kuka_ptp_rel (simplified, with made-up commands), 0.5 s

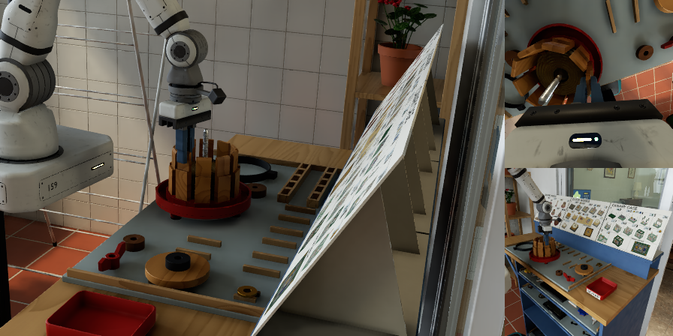R joints -10 13 130 0 36 -161, 435 62 153, 1 0 -100, -17 -99 0, 7. Torso joints 549. Base. Camera 1110 -1098 604, -39 86 -33, 90 43 6

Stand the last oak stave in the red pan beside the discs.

PTP_REL {A1 0.04, A2 1.28, A3 0.24, A4 0.00, A5 -1.48, A6 -0.04}
GRIP(0.0)
